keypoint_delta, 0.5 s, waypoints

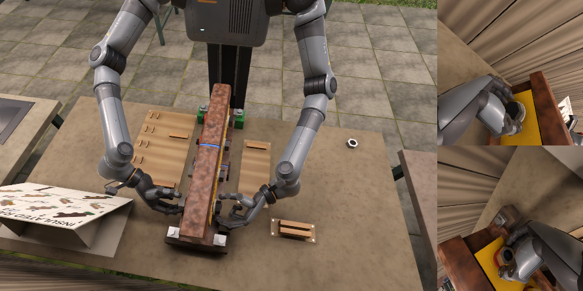R -128 680 202, 99 0 -16, -6 93 -35, 47, tips 17 14 123, 26 78 125, 6 77 125, -13 42 60. L 9 680 182, -99 0 15, 14 -39 91, 47, tips 18 -13 124, 26 -77 125, 6 -78 125, -13 -42 61. Base. Camera 795, 0 86 51, 100 0 0

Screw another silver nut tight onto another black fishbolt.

R500499500505543535494454464t500501500i500500500m500500500r500499506 L500502499493461452508540547t499498500i500498500m500499500r500501505 B500500500
